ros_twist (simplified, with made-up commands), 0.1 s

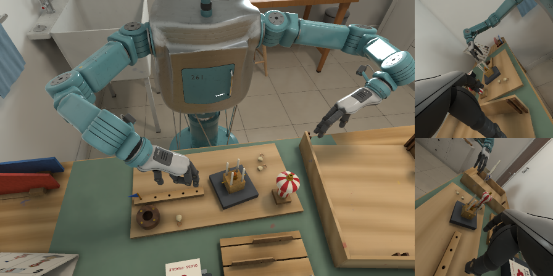R 620 -151 136, 0 4 -100, 26 96 4, 50, tips 15 2 125, 15 91 126, 6 44 74. L 510 313 133, 8 -25 -97, -33 91 -26, 96, tips 15 12 123, 21 -106 124, 4 -106 125. Base. Camera 942 -124 668, -64 10 -76, 16 99 -1

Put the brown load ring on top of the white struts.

right_twist: {linear: {x: 0.057, y: -0.202, z: -0.051}, angular: {x: -0.04, y: 0.04, z: 0.36}}
right_gripper: {position: 0.050}
right_thumb: {thumb_x: 0.000, thumb_y: 0.000, thumb_z: 0.000}
right_index: {index_x: 0.000, index_y: 0.000, index_z: 0.000}
right_middle: {middle_x: 0.000, middle_y: 0.000, middle_z: 0.000}
left_twist: {linear: {x: 0.000, y: 0.000, z: 0.000}, angular: {x: 0.00, y: 0.00, z: 0.00}}
left_gripper: {position: 0.096}
left_thumb: {thumb_x: 0.000, thumb_y: 0.000, thumb_z: 0.000}
left_index: {index_x: 0.000, index_y: 0.000, index_z: 0.000}
left_middle: {middle_x: 0.000, middle_y: 0.000, middle_z: 0.000}
cmd_vel: {linear: {x: 0.000, y: 0.000}, angular: {z: 0.00}}
